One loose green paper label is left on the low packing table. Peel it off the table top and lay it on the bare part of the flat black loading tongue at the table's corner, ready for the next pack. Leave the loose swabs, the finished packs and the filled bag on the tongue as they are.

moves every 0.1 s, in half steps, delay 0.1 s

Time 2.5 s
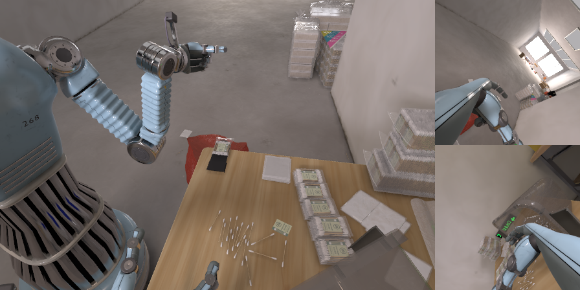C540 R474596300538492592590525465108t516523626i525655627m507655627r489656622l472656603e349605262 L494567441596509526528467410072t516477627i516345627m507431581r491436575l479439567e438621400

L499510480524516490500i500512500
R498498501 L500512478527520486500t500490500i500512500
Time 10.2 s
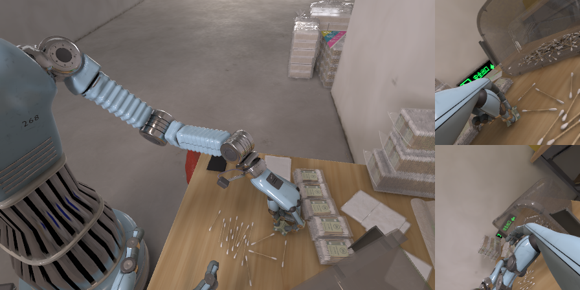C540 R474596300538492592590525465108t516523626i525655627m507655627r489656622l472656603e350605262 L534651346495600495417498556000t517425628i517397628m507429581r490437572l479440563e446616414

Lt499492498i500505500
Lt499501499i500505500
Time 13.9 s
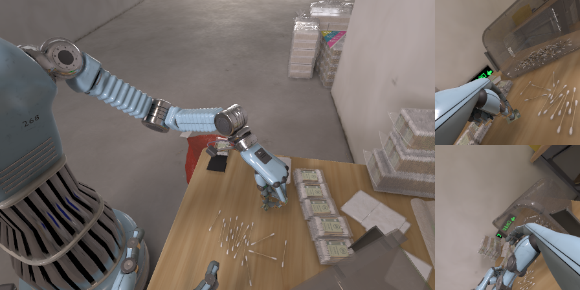C540 R474596300538492592590525465108t516523626i525655627m507655627r489656622l472656603e350605262 L524640361494600497431499573000t518420626i518405627m507428579r490435557l478438551e443613433

L463494555499536503500
L462494553500536500500
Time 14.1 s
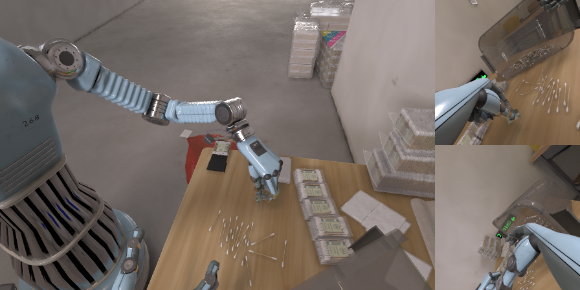C540 R474596300538492592590525465108t516523626i525655627m507655627r489656622l472656603e350605262 L521640365494600497439498579000t518420626i518405627m507428579r490435557l478438551e443612437

L462496553500536500500
L463498555501536502500
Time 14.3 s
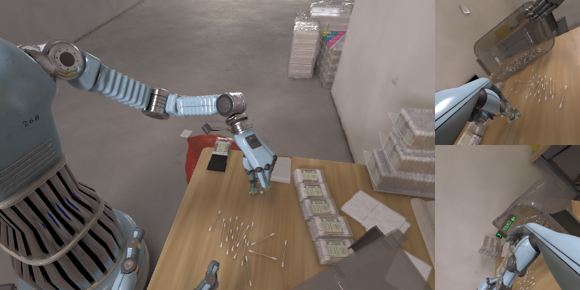C540 R474596300538492592590525465108t516523626i525655627m507655627r489656622l472656603e350605262 L516639373494600498454499589000t518420626i518405627m507428579r490435557l478438551e441609444

L463500555499536503500
L462500553499536503500
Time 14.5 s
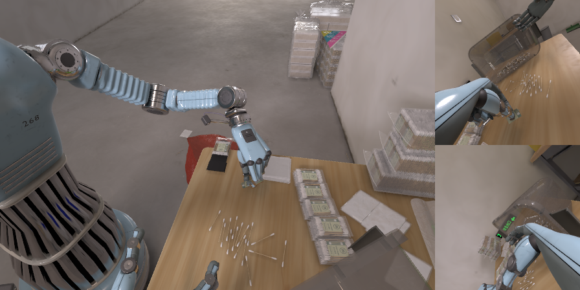C540 R474596300538492592590525465108t516523626i525655627m507655627r489656622l472656603e350605262 L513639377494600499463498593000t518420626i518405627m507428579r490435557l478438551e441608446

L463500555501534502500
L463502555501534502500
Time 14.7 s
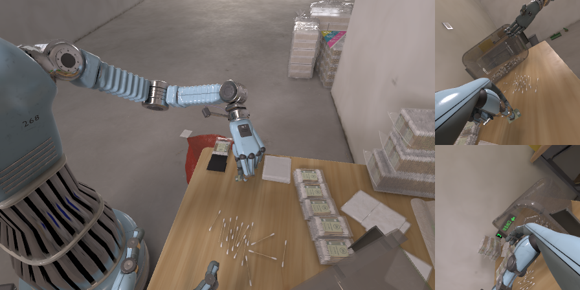C540 R474596300538492592590525465108t516523626i525655627m507655627r489656622l472656603e350605262 L509638383493600499476499597000t518420626i518405627m507428579r490435557l478438551e440606449

L462504553501536502500
L462506553501536502500
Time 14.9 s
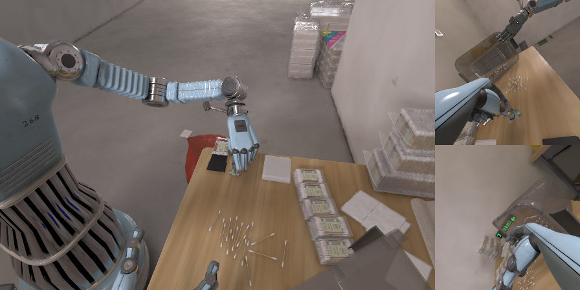C540 R474596300538492592590525465108t516523626i525655627m507655627r489656622l472656603e350605262 L505639389493600501489499599000t518420626i518405627m507428579r490435557l478438551e439604452

L462508553501536502500
L464508552501534502500
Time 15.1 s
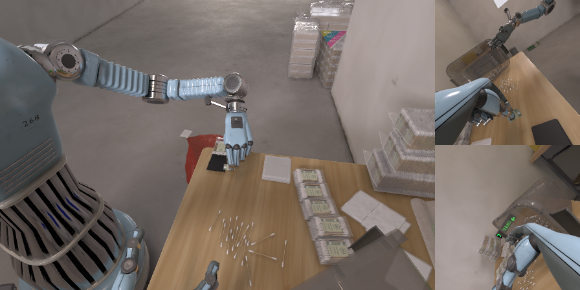C540 R474596300538492592590525465108t516523626i525655627m507655627r489656622l472656603e350605262 L500639397494600502506499600000t518420626i518405627m507428579r490435557l478438551e440602454

L467510549501526502500
L472512542501514502500
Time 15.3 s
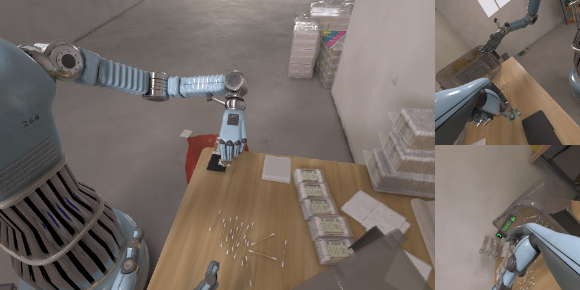C540 R474596300538492592590525465108t516523626i525655627m507655627r489656622l472656603e350605262 L496640402494600502518499598000t518420626i518405627m507428579r490435557l478438551e439601456

L476512533
L483510524502502499500
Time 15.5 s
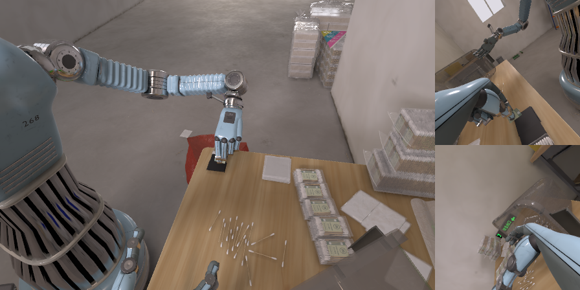C540 R474596300538492592590525465108t516523626i525655627m507655627r489656622l472656603e350605262 L494641406494600503521499598000t518420626i518405627m507428579r490435557l478438551e438601457

L490506514
L497502506
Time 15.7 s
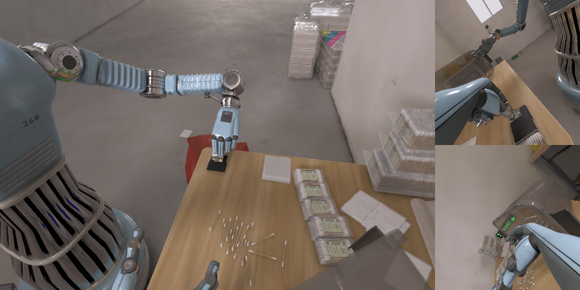C540 R474596300538492592590525465108t516523626i525655627m507655627r489656622l472656603e350605262 L492643409494600503522498598000t518420626i518405627m507428579r490435557l478438551e436601459

L499502503501500502500
hold
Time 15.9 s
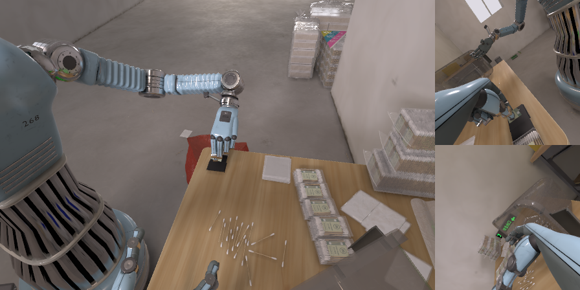C540 R474596300538492592590525465108t516523626i525655627m507655627r489656622l472656603e350605262 L491643409494600503522498598000t518420626i518405627m507428579r490435557l478438551e436601459

hold
hold
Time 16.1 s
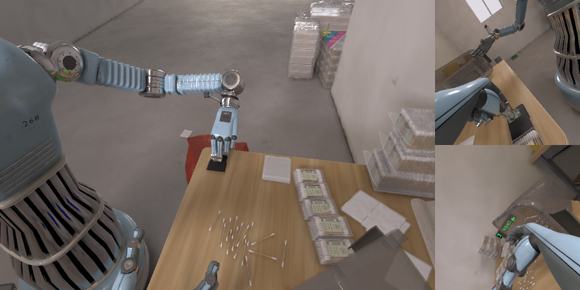C540 R474596300538492592590525465108t516523626i525655627m507655627r489656622l472656603e350605262 L491643409493600503522498598000t518420626i518405627m507428579r490435557l478438551e436601459

L498512501
L498524501
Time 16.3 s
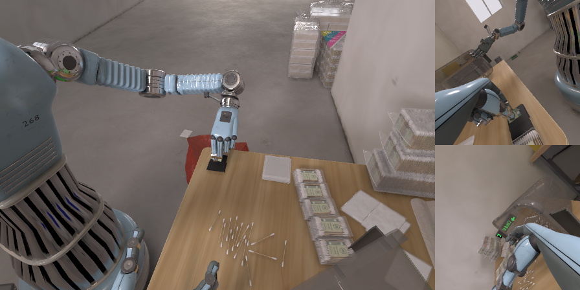C540 R474596300538492592590525465108t516523626i525655627m507655627r489656622l472656603e350605262 L491643409493600504522498598000t518420626i518405627m507428579r490435557l478438551e436601459

L498526501
L500518500
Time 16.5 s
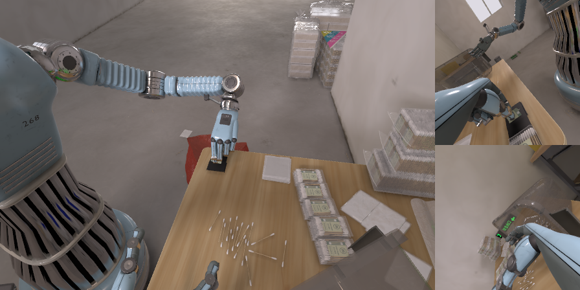C540 R474596300538492592590525465108t516523626i525655627m507655627r489656622l472656603e350605262 L491647410493600504522498598000t518420626i518405627m507428579r490435557l478438551e435602458

L500510500
hold
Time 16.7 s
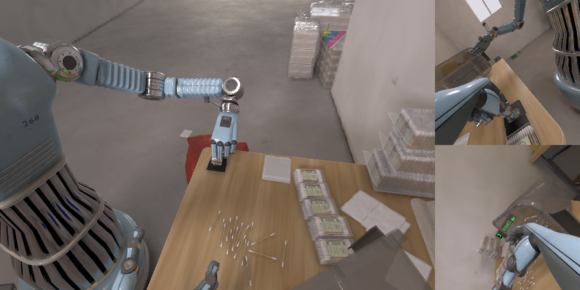C540 R474596300538492592590525465108t516523626i525655627m507655627r489656622l472656603e350605262 L491648410493600503522498598000t518420626i518405627m507428579r490435557l478438551e435602458

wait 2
Lt499492497i501509497m500501497r500500501l501500501
L498502501t498498499i500503499m500502499r500499504l501500502
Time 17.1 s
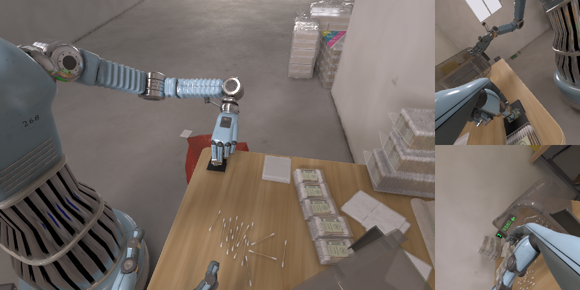C540 R474596300538492592590525465108t516523626i525655627m507655627r489656622l472656603e350605262 L491649410493600504522498598000t518420626i518405627m507428579r490435557l478438551e435602458

L500500500t499502500i499496500m500502501r500501510l501501506
L500496500t498504500i498493500r500502511l501501506
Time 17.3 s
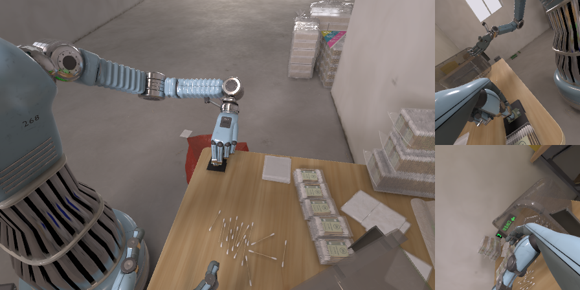C540 R474596300538492592590525465108t516523626i525655627m507655627r489656622l472656603e350605262 L491649410493600504522498598000t518420626i518405627m506429579r490435559l478438552e435602458

L500488500i498493500m501501501
L498482501t498508502i500501500m501501501r500500505l502501506
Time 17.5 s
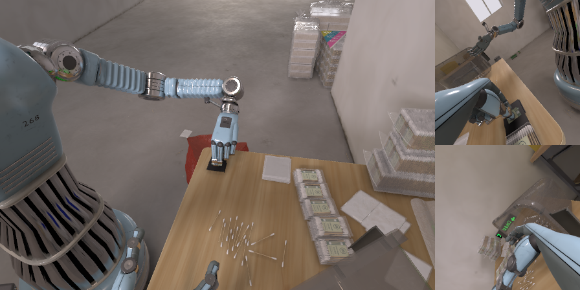C540 R474596300538492592590525465108t516523626i525655627m507655627r489656622l472656603e350605262 L491648410493600504522498598000t518421626i517400627m506431580r490437568l479439557e435602458

Lt498505502i501506500m501500500r500500501l501501504
L500496500t498503500i500499500m500500501r500500502l501500504
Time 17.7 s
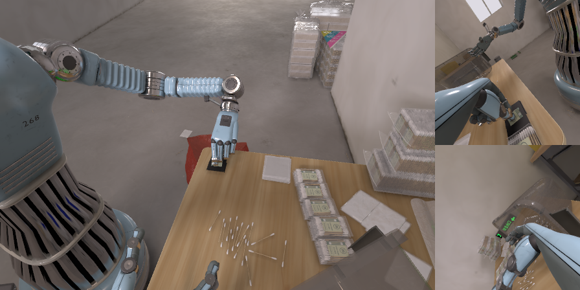C540 R474596300538492592590525465108t516523626i525655627m507655627r489656622l472656603e350605262 L491646410494600504522498598000t518425627i517400627m507432581r490437571l479439560e435602459

Lt498498499i499497500
hold
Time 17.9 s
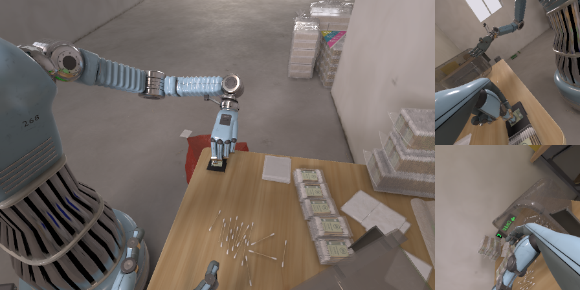C540 R474596300538492592590525465108t516523626i525655627m507655627r489656622l472656603e350605262 L491646410493600504522498598000t518427628i518402627m507431581r490437571l479440562e435602459

Lt504497500i502506499
Li502506499
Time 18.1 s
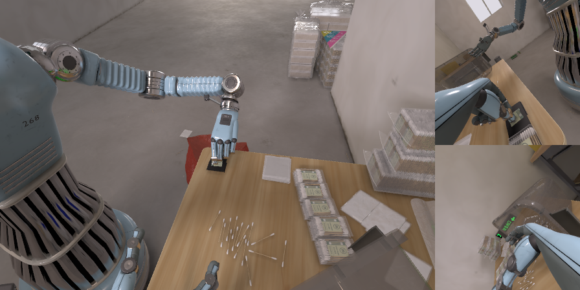C540 R474596300538492592590525465108t516523626i525655627m507655627r489656622l472656603e350605262 L491646410493600504522498598000t518425627i517398627m507432581r490437572l479439563e435602458

Lt503497500
Lt500496499i501504498
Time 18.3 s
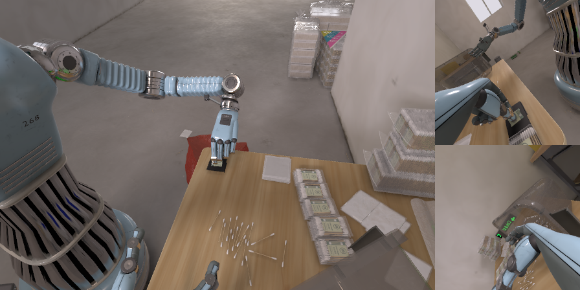C540 R474596300538492592590525465108t516523626i525655627m507655627r489656622l472656603e350605262 L491646410493600504522498598000t521424627i519403627m507431582r490437572l479439563e435602458

Lt500496499i501504498
Lt500494498
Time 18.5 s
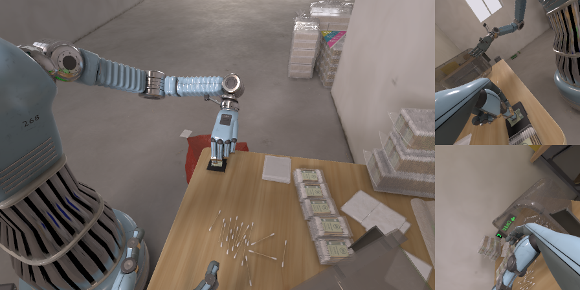C540 R474596300538492592590525465108t516523626i525655627m507655627r489656622l472656603e350605262 L491646410493600504522498598000t522422627i519404626m507431582r490437572l479439563e436602458

Li501502499
Lt501494498
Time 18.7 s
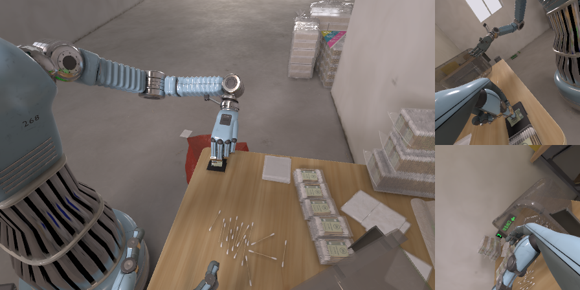C540 R474596300538492592590525465108t516523626i525655627m507655627r489656622l472656603e350605262 L491646410493600504522498598000t522420626i520406625m507431582r490437572l479439563e436602458

hold
Li501502500
hold
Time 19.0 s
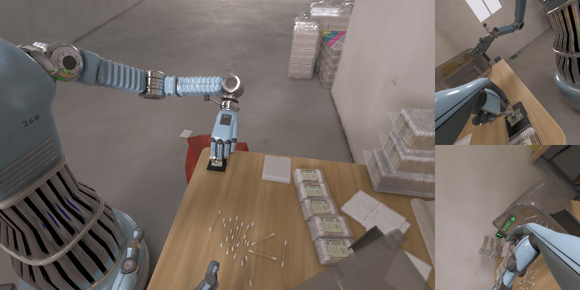C540 R474596300538492592590525465108t516523626i525655627m507655627r489656622l472656603e350605262 L491646410493600504522498598000t523418626i521405625m507431582r490437572l479439563e436602458

hold
L502502499i501503499
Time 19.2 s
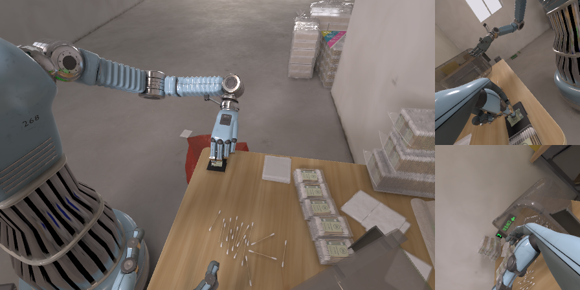C540 R474596300538492592590525465108t516523626i525655627m507655627r489656622l472656603e350605262 L491646410493600504522498598000t523418626i521405625m507431582r490437572l479439563e435602458

L504504498
L504506500
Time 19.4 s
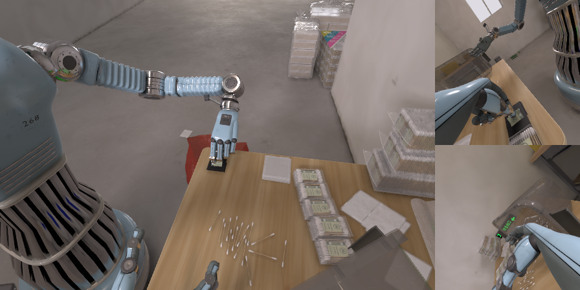C540 R474596300538492592590525465108t516523626i525655627m507655627r489656622l472656603e350605262 L491646410493600504522498598000t523418626i522405625m507431582r490437572l479439563e436602458

L504506500
L502506499
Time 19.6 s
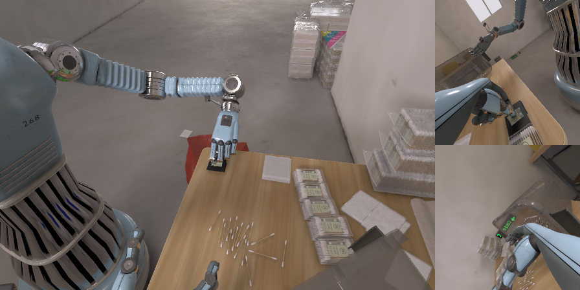C540 R474596300538492592590525465108t516523626i525655627m507655627r489656622l472656603e350605262 L492647410493600504522498598000t523418626i523405625m507431582r490437572l479439563e436602458

L500504500i501503499
L500504500
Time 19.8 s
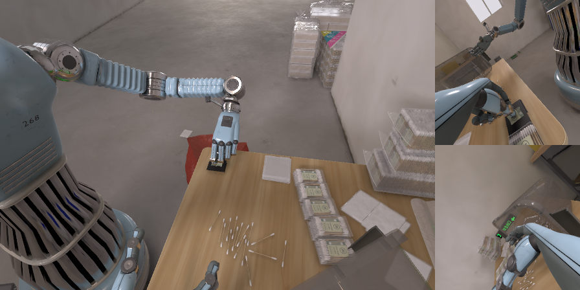C540 R474596300538492592590525465108t516523626i525655627m507655627r489656622l472656603e350605262 L492648409493600503522498598000t523418626i523405625m507431582r490437572l479439563e436602457

L500506500
hold
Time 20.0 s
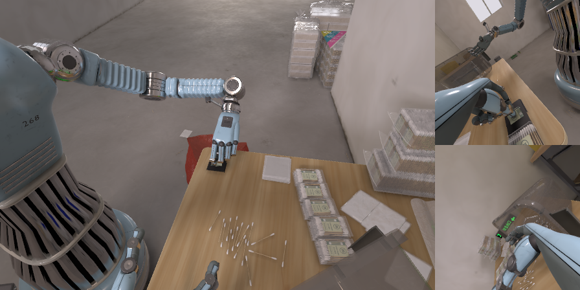C540 R474596300538492592590525465108t516523626i525655627m507655627r489656622l472656603e350605262 L492648409493600504522498598000t523418626i524405625m507431582r490437572l479439563e436602457

L498504501
L498506501t500496499
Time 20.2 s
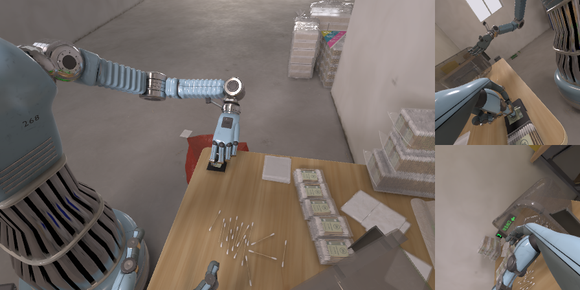C540 R474596300538492592590525465108t516523626i525655627m507655627r489656622l472656603e350605262 L492649409493600503522498598000t523417626i524406625m507431582r490437572l479439563e436602457

L498508501
L500506500
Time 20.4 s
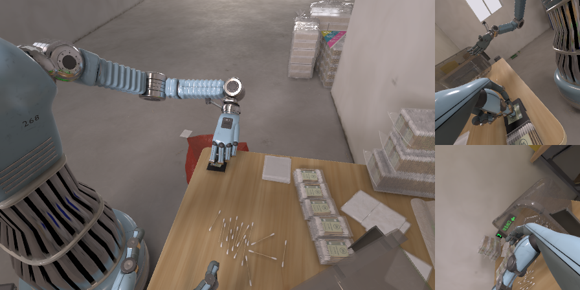C540 R474596300538492592590525465108t516523626i525655627m507655627r489656622l472656603e350605262 L492650410493600504522498598000t523417626i524405625m507431582r490437572l479439563e436603457

L500504500t500497499
Lt500497499
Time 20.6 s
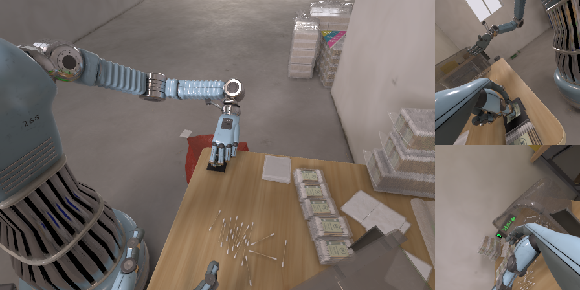C540 R474596300538492592590525465108t516523626i525655627m507655627r489656622l472656603e350605262 L492650409493600504522498598000t523417625i524405625m507431582r490437572l479439563e436603457

hold
L500500500t500496498
L500496500
hold
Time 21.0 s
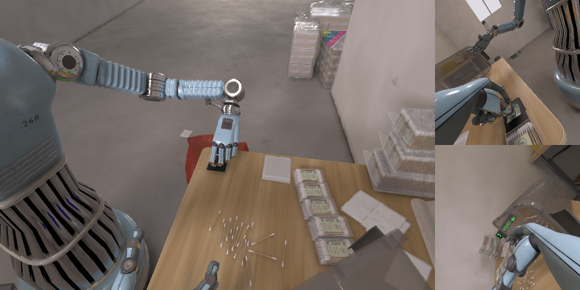C540 R474596300538492592590525465108t516523626i525655627m507655627r489656622l472656603e350605262 L492650409493600504522498598000t523417625i524405625m507431582r490437572l479439563e436603457

L498496501
hold
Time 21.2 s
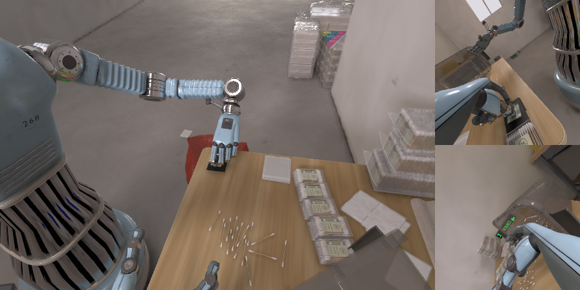C540 R474596300538492592590525465108t516523626i525655627m507655627r489656622l472656603e350605262 L492650409493600504522498598000t523417625i524405625m507431582r490437572l479439563e436603457

hold
L497478499499500498500t496504501i498499501
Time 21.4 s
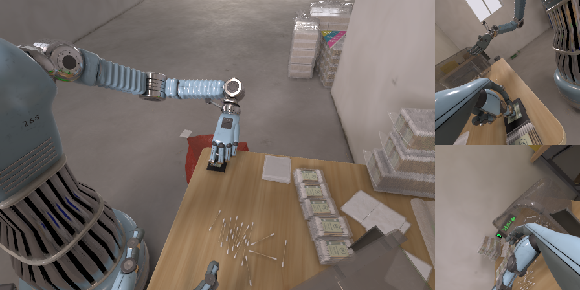C540 R474596300538492592590525465108t516523626i525655627m507655627r489656622l472656603e350605262 L492650410493600504522498598000t523417625i524405625m507431582r490437572l479439563e436603457

L493454499499500494500t494515503i494481502
L480436501502500486500t494527503i494475503
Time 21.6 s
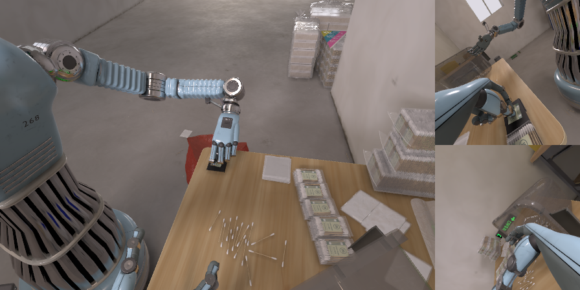C540 R475596300538492592590525465108t516523626i525655627m507655627r489656622l472656603e350605262 L492648409494600503522498598000t522418625i524405625m507432582r490437572l479439563e436602458

L467428501502500478500i496476501
L460428501501498477500t498515500i497488500
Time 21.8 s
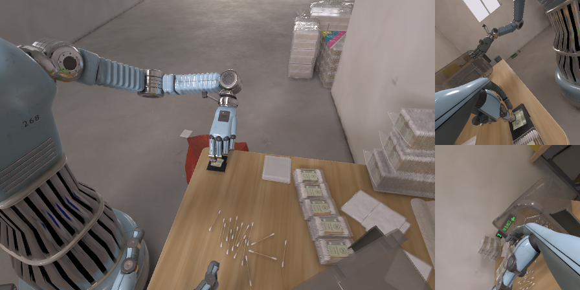C540 R474596300538492592590525465108t516523626i525655627m507655627r489656622l472656603e350605262 L489639410502600504522495598011t517435628i519384628m507431582r490437572l479439563e430600464

L455436501501498479500t499506500
L457448500500500482500t499505499e454500524
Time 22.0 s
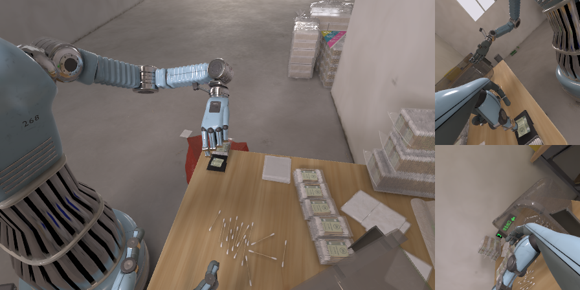C540 R474596300538492592590525465108t516523626i525655627m507655627r489656622l472656603e350605262 L486633410509599505521493598023t516444630i518378628m507431582r490437572l479439563e427599467

L462458500501500484500t500497498
L469468501501500488500t500498499
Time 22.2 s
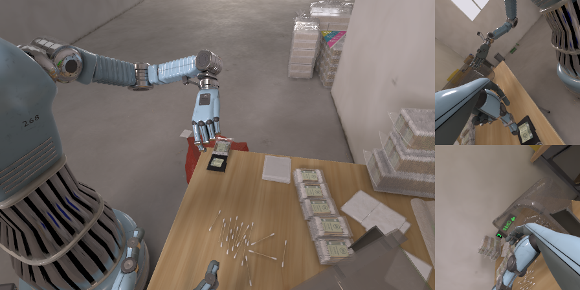C540 R474596300538492592590525465108t516523626i525655627m507655627r489656622l472656603e350605262 L482626410517598506520491598027t516447629i517377628m507431582r490437572l479439563e421599470

L476476501501500493500
L487488500500500496500
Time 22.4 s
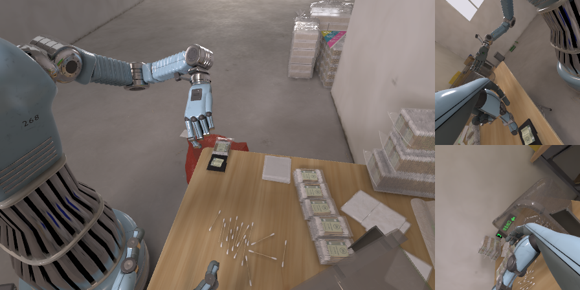C540 R474596300538492592590525465108t516523626i525655627m507655627r489656622l472656603e350605262 L478622410522597506519490598026t516446628i516377628m507431582r490437572l479439563e418599472

hold
L500500500
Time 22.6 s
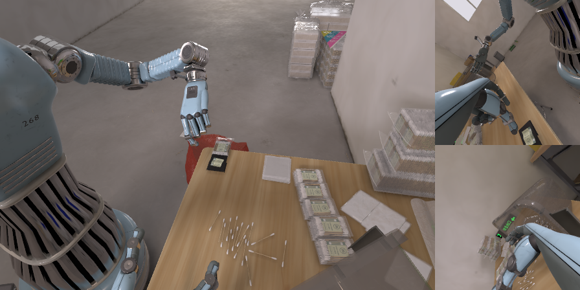C540 R474596300538492592590525465108t516523626i525655627m507655627r489656622l472656603e350605262 L477621410524597506519489598026t516446628i516377628m507431582r490437572l479439563e416599472

hold
hold
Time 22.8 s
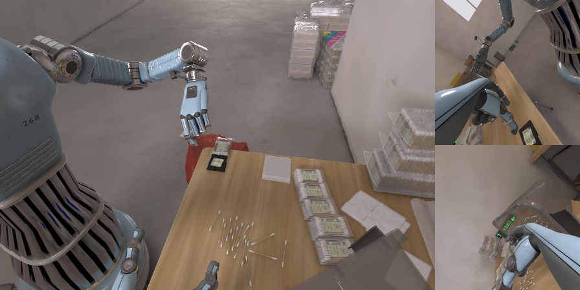C540 R474596300538492592590525465108t516523626i525655627m507655627r489656622l472656603e349605262 L477621410524597506519489598026t516446628i516377628m507431582r490437572l479439563e416599472

hold
hold
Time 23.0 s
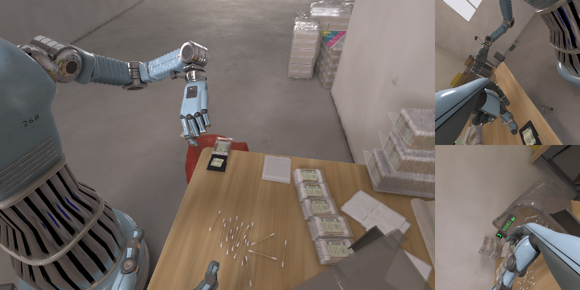C540 R474596300538492592590525465108t516523626i525655627m507655627r489656622l472656603e349605262 L477621410524597506519489598026t516446628i516377628m507431582r490437572l479439563e416599472

hold
hold
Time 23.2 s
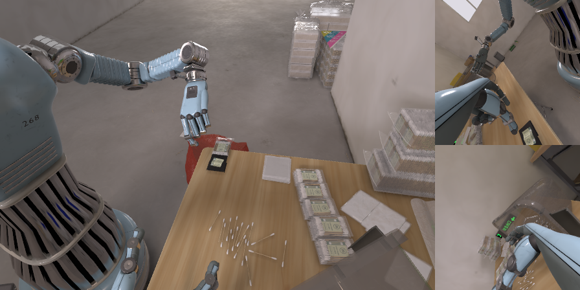C540 R474596300538492592590525465108t516523626i525655627m507655627r489656622l472656603e349605262 L477621410524597506519489598026t516446628i516377628m507431582r490437572l479439563e416599472

hold
hold
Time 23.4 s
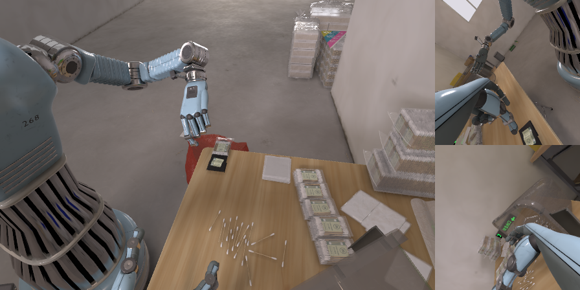C540 R474596300538492592590525465108t516523626i525655627m507655627r489656622l472656603e349605262 L477621410524597506519489598026t516446628i516377628m507431582r490437572l479439563e416599472

hold
hold
